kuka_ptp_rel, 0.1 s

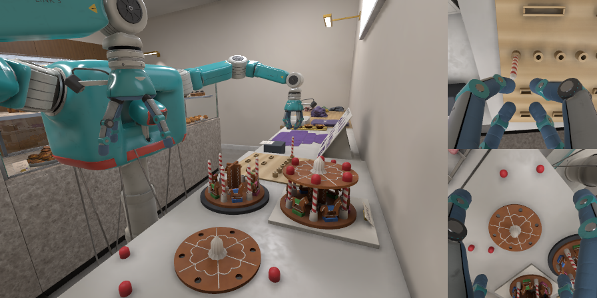R joints 78 71 -51 129 107 -100 -13, 334 -246 1136, 0 0 -100, 0 100 0, 126, tips 0 -73 123, 72 0 123, 0 72 123, -72 0 123. L joints 88 82 -104 73 -68 73 -46, 480 546 1028, -1 -1 -100, 65 -76 0, 26, tips 0 20 123, 20 0 123, 0 -20 123, -20 0 123. Torso joints 516. Base. Camera 671 -536 1224, -45 85 -27, 89 45 -5

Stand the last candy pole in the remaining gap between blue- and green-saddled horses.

L: PTP_REL {A1 -0.24, A2 -0.12, A3 0.02, A4 -0.52, A5 0.13, A6 -0.05, A7 -0.45}
L: GRIP(26.0)
